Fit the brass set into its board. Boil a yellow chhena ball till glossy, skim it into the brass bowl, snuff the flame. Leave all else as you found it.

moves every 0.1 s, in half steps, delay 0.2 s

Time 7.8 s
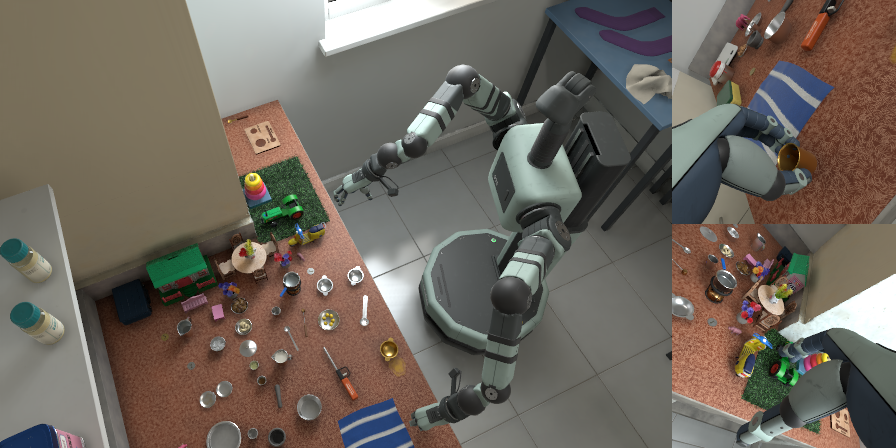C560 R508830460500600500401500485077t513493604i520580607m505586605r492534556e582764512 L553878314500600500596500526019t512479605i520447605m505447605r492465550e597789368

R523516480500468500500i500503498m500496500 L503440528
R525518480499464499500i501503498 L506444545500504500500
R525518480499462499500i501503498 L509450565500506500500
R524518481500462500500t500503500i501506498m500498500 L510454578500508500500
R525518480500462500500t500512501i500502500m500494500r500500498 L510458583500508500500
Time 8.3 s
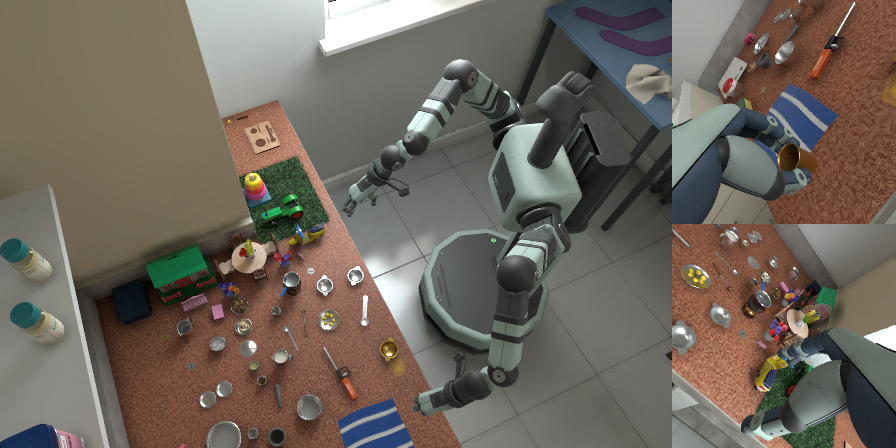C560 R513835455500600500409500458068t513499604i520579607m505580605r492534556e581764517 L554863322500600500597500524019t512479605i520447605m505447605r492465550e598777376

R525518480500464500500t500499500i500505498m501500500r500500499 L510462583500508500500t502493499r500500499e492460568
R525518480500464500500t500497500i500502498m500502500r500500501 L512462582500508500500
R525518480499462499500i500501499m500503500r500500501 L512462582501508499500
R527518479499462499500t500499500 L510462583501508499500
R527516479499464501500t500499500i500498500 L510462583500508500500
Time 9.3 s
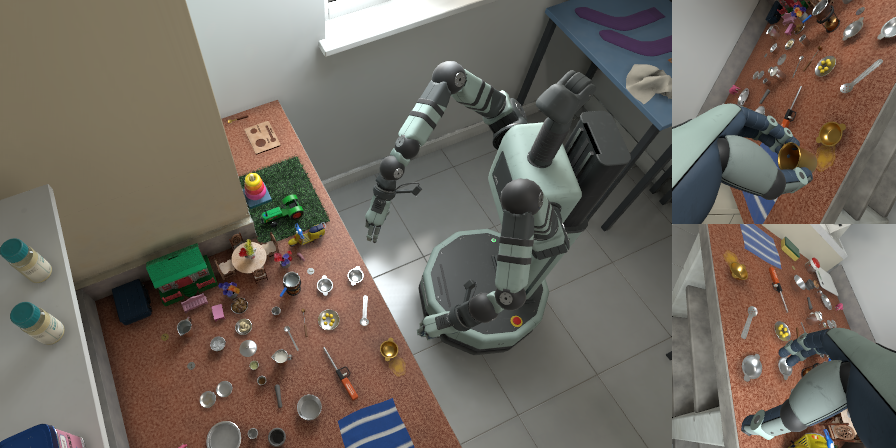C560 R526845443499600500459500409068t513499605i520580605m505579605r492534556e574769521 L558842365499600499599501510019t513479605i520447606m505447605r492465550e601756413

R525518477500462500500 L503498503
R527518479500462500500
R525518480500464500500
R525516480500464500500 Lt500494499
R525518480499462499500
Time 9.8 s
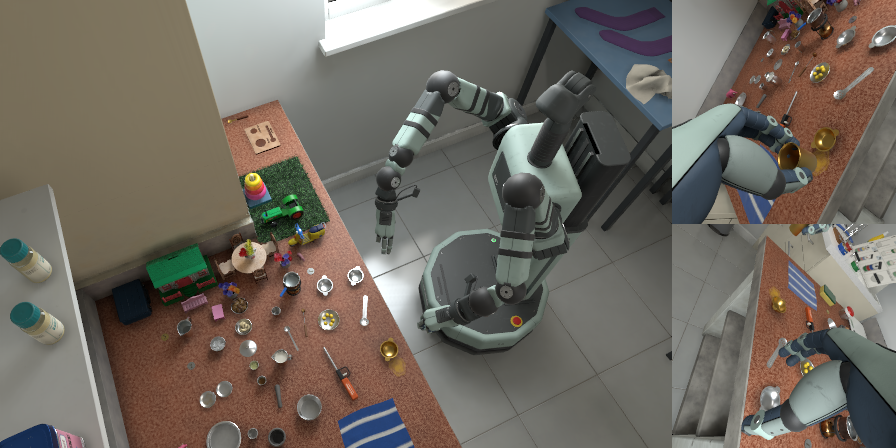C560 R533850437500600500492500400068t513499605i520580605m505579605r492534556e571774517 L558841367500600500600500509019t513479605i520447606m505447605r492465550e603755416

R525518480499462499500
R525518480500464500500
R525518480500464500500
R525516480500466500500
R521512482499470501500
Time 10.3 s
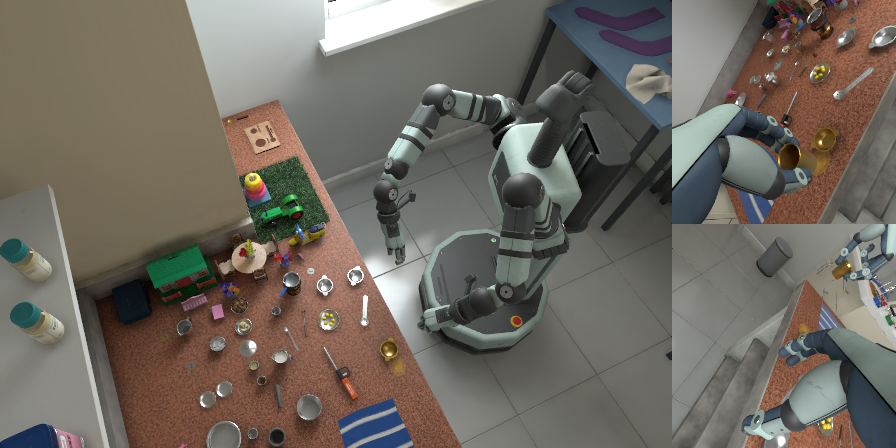C560 R539855431500600500527500404068t513499605i520580605m505579605r492534556e568780510 L558841367500600500600500509019t513479605i520447606m505447605r492465550e603755416

R515508487499478501500
R511506494500486500500
R508504497500490500500
R508504497500490500500
hold
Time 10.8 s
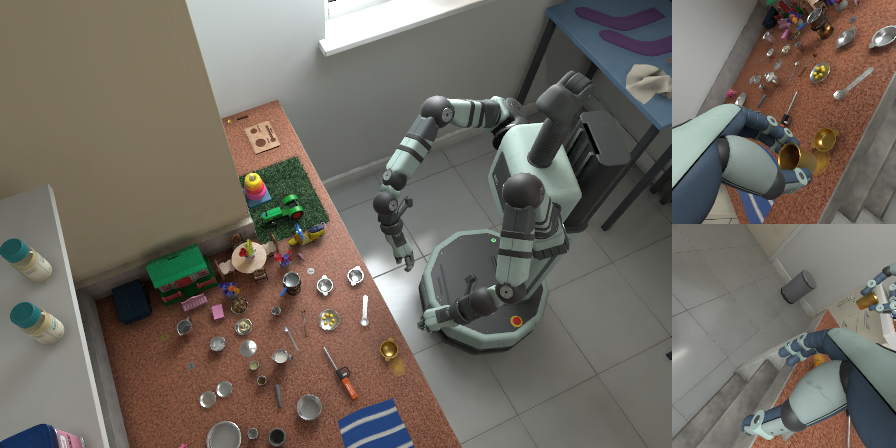C560 R543859427500600500548500412068t513499605i520580605m505579605r492534556e567785504 L558841367500600500600500509019t513479605i520447606m505447605r492465550e603755416

R503500500500498500500
hold
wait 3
R503498503
R504498504
hold
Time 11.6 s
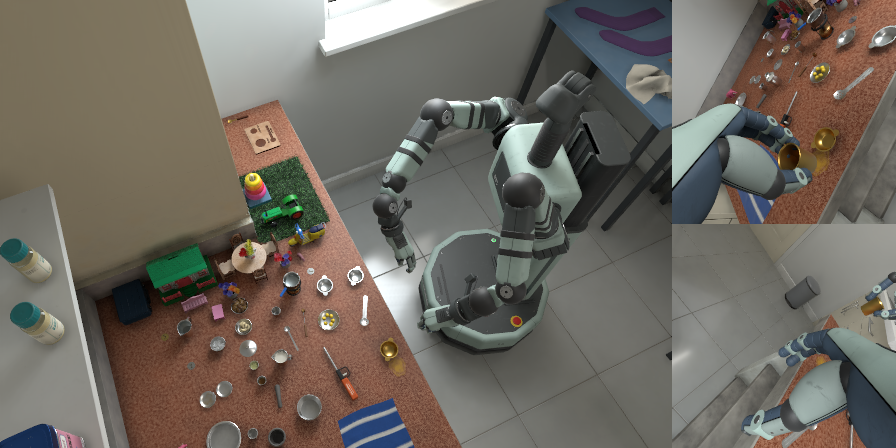C560 R544859426500600500551500414068t513499605i520580605m505579605r492534556e567786503 L558841367500600500600500509019t513479605i520447606m505447605r492465550e603755416

hold
hold
B503501504
B512505515
B524510530
B534515544
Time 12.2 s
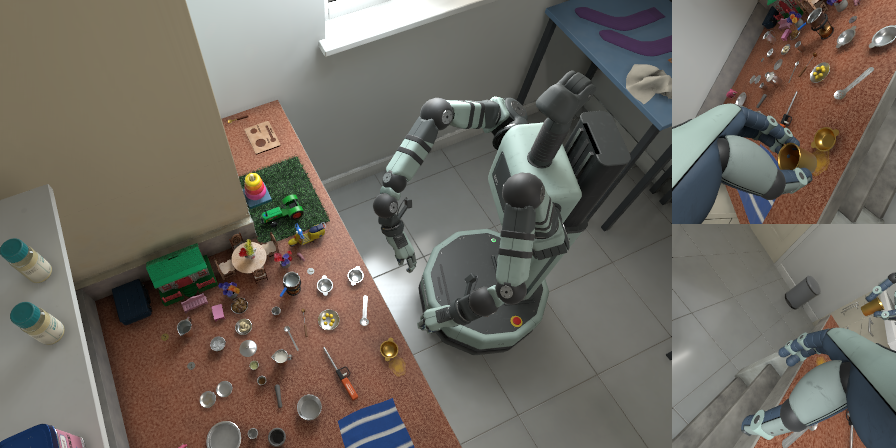C560 R544859426499600500551500414068t513499605i520580605m505579605r492534556e566786502 L558841367500600500600500509019t513479605i520447606m505447605r492465550e603755416

B542519555
B547521561
B548522563
B546521560
B542519555
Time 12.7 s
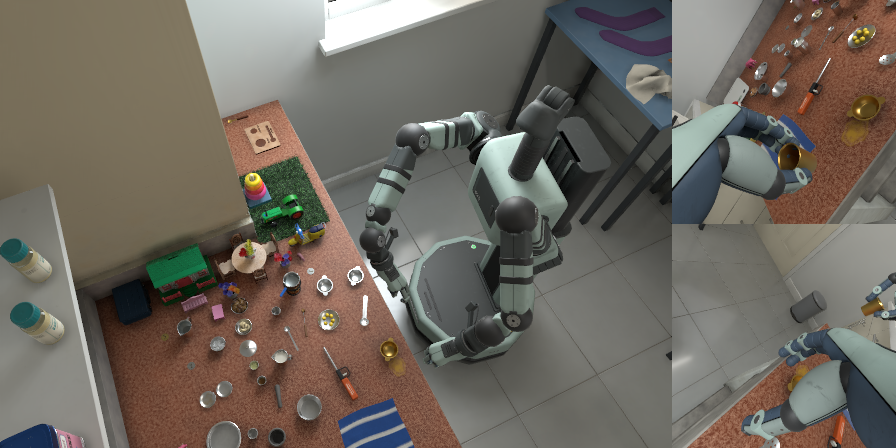C560 R536859398500600500565500424068t513499605i520580605m505579605r492534556e545786477 L560841342500600500597500526019t513479605i520447606m505447605r492465550e595755398

Lt500493498 B535516546
B525511533
B513506517
hold
R503494508
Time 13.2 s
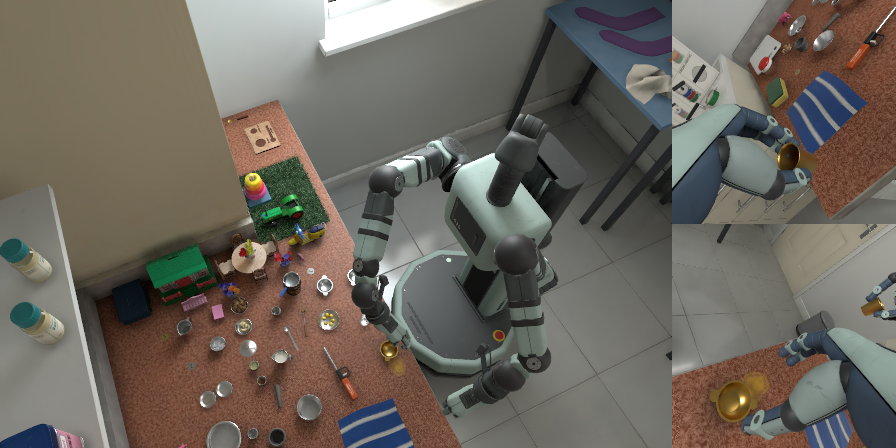C560 R534859365500600500578500438068t513499605i520580605m505579605r492534556e528786445 L568842314500600501590500544019t512478604i520447606m505447605r492465550e592754377

hold
hold
hold
hold
hold
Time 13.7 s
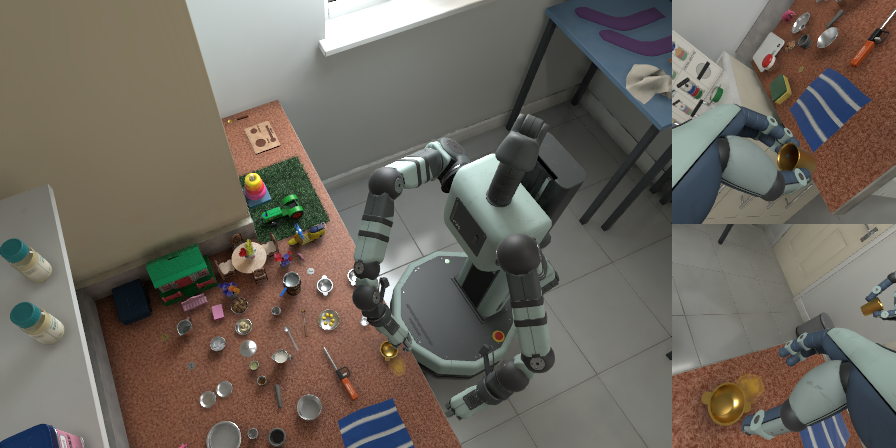C560 R534859365500600500579500438068t513499605i520580605m505579605r492534556e527786444 L569841314500600500590500545019t512478604i520447606m505447605r492465550e592755376

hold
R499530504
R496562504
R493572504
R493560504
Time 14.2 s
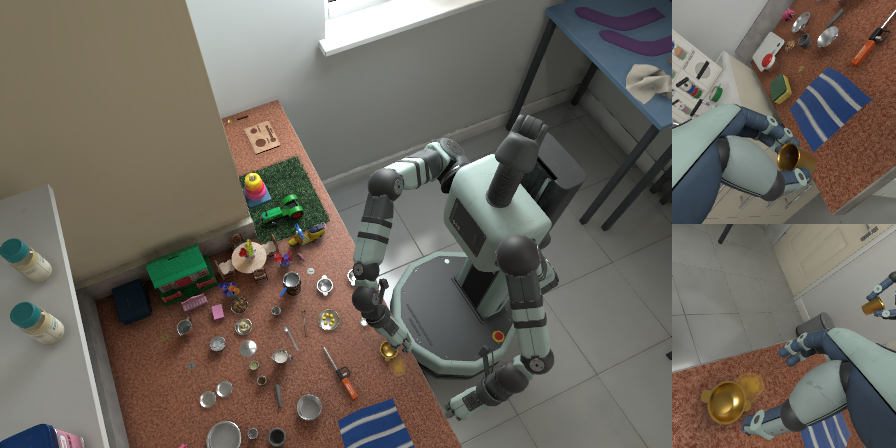C560 R534861364499600500579500438068t513499605i520580605m505579605r492534556e527787443 L569841314500600500590500545019t512478604i520447606m505447605r492465550e592754376

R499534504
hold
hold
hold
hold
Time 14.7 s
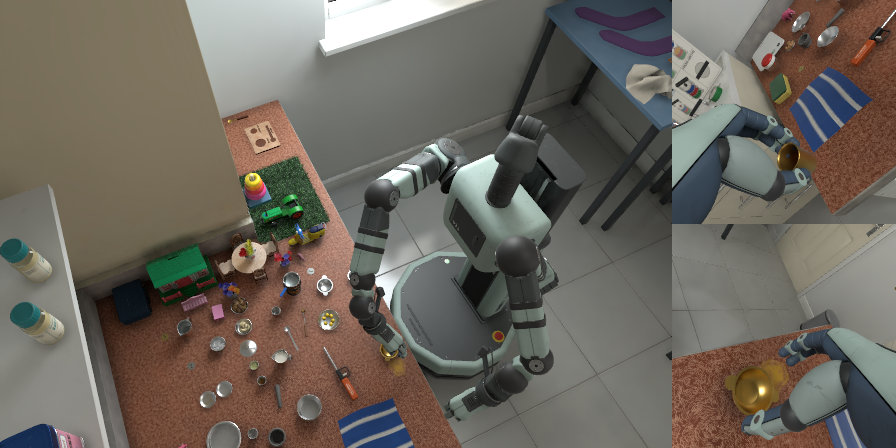C560 R533874365500600500579500438068t513499605i520580605m505579605r492534556e525794441 L568841314500600500590500545019t512478604i520447606m505447605r492465550e592754376

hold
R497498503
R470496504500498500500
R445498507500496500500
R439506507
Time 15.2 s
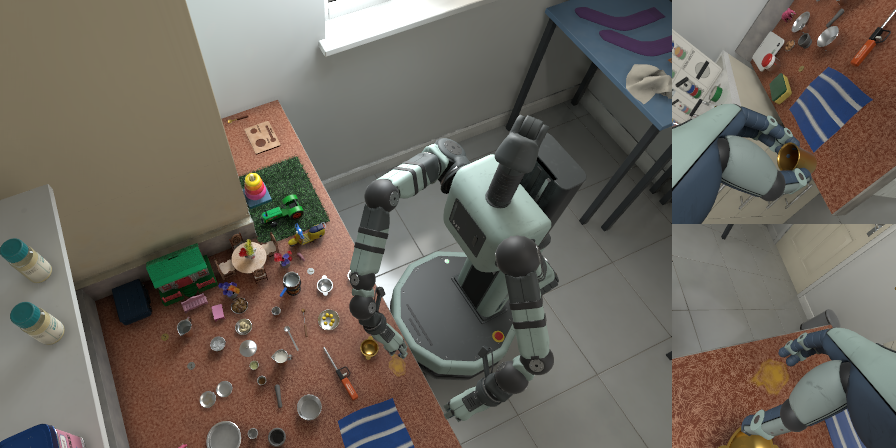C560 R532874365500600500579500438068t513499605i520580605m505579605r492534556e525794441 L568841314500600500590500545019t512478604i520447606m505447605r492465550e592755376

R449512506500496500500
R473508504
R493502504
hold
hold
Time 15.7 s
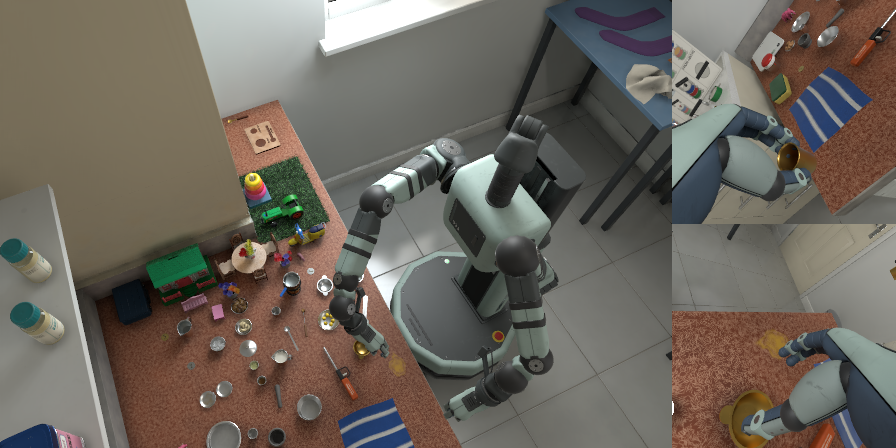C560 R519876365500600500581500441068t513499605i520580605m505579605r492534556e522801441 L568841314500600500590500544019t512478604i520447606m505447605r492465550e592755376

R483504503500502500500
R466512503499504499500
R467520504499504499500
R477524506
R490526504 Lt502494499i499505499
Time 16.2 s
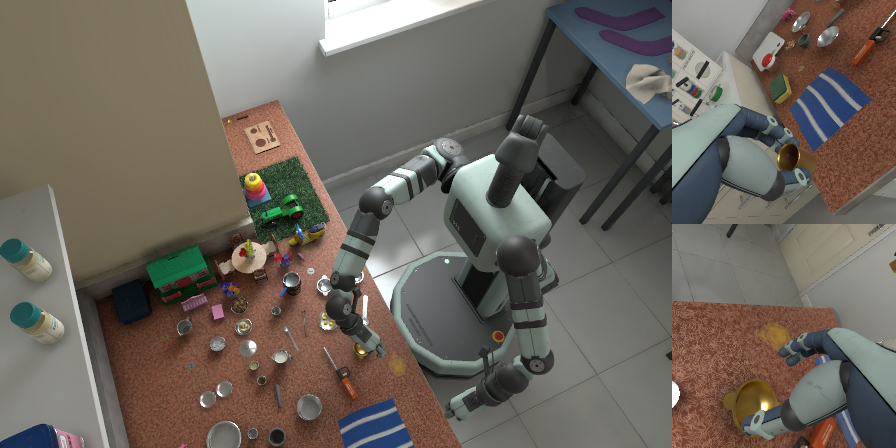C560 R516877366500600500580500440068t513499605i520580605m505579605r492534556e521804441 L568841314500600500590500545019t512478604i520447606m505447605r492465550e592755376

R500524503
R501514501
hold
hold
R501498504t500501500i500499500m500498500
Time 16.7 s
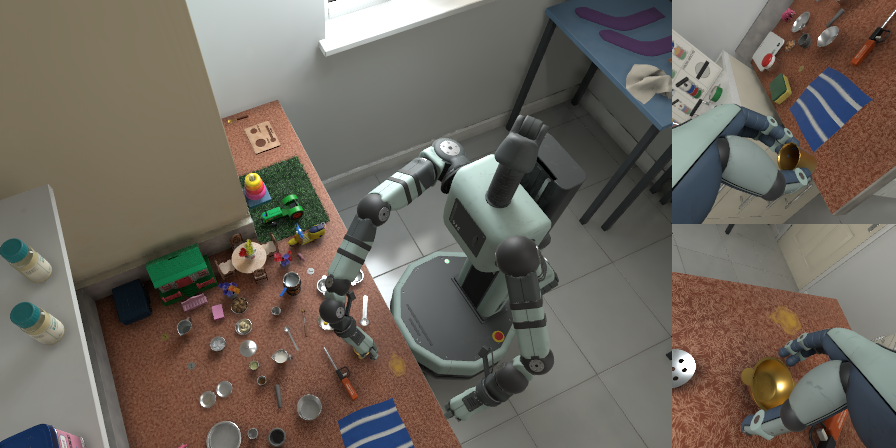C560 R513883366500600500579499439068t513499605i520580605m505579605r492534556e521811440 L568841314500600500590500545019t513479604i520447606m505447605r492465550e592754376

Rt500504500i500496500m500495500
Ri500496500
Rt500503500i500496500m500495500
Rt500503500i500496500m500495500
Rt500503500i500496500m500495500
Rt500503500i500496500m500495500
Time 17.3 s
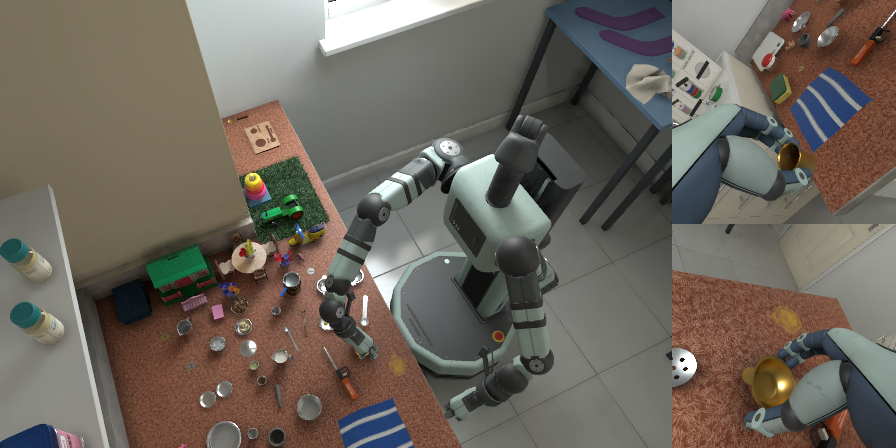C560 R512883366500600500579500439060t513503605i520576605m505574605r492534556e521811440 L568841314500600500590500545019t513479604i520447606m505447605r492465550e592755376

Rt500503500i500496500m500495500
Rt500504500i500495500m500495500
Ri500495500m500495500 Lt500493499m500502500
Rt500504500i500495500m500495500
Rt500499500i500495500m500500499
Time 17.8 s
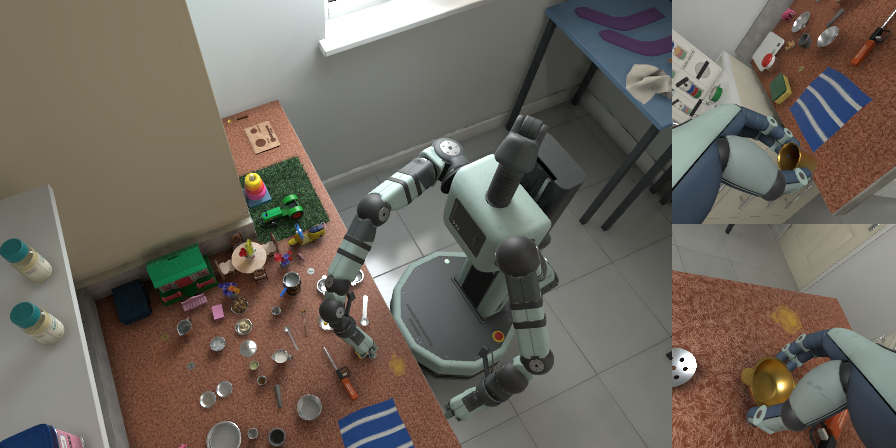C560 R512883366500600500579500439048t513507605i520570605m505567605r492534556e521811440 L568841314500600500590500545019t513479604i520447606m505447605r492465550e592755376

Ri500495500m500501500
Rt500502500i500499500m500498500
Rt500508500i500499500m500496500r500500498
hold
Rr500500497
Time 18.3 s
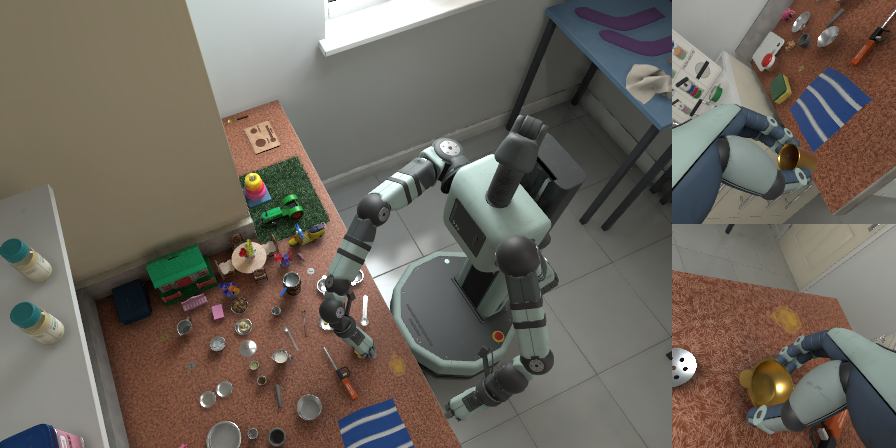C560 R512883366500600500579500439046t513506605i520564606m505565605r492534556e521811440 L568841314500600500590500545019t513479605i520447606m505447605r492465550e592755376

Ri500497499m500496499
Rr500500498
Rr500500498
hold
R503494503
